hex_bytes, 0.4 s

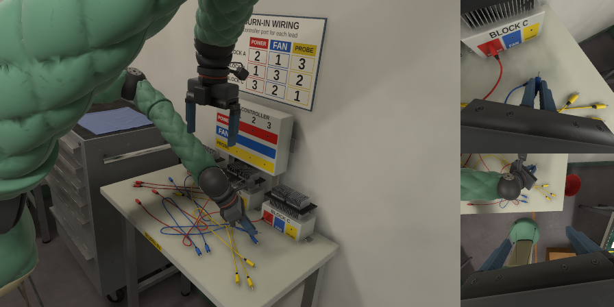R -29 256 716, 0 100 0, 81 0 -59, 110. L 108 623 865, 61 79 1, 1 0 -100, 11. Base. Camera 1476, 2 39 92, 100 -6 0

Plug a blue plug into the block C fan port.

7FC8048008008008000009077A88C0B5A8733D4FF8800800800
